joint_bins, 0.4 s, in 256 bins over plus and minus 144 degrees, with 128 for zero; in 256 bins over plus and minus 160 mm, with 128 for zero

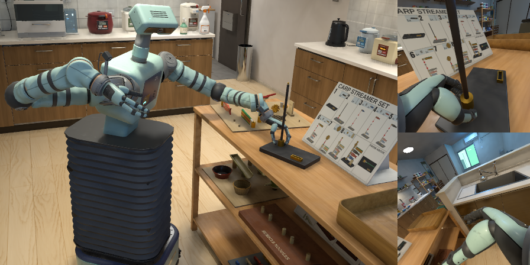R joints -65 53 100 131 128 -56 99, 296 -478 343, 72 57 -39, 53 -82 -21, 81, tips 13 -10 103, 18 89 104, 3 90 105. L joints 63 38 -42 86 54 -66 101, 675 85 37, 16 -56 -81, -95 -30 1, 30, tips 14 -18 104, 21 -60 106, 5 -60 105. Torso joints 166. Base. Camera 748 -1522 732, -24 89 -39, 96 27 3

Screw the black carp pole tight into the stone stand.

128 128 128 128 128 128 128 255 128 128 128 128 128 128 128 128 128 128 110 134 123 112 89 170 60 128 124 128 127 134 128 129 132 128 128 128 128 128
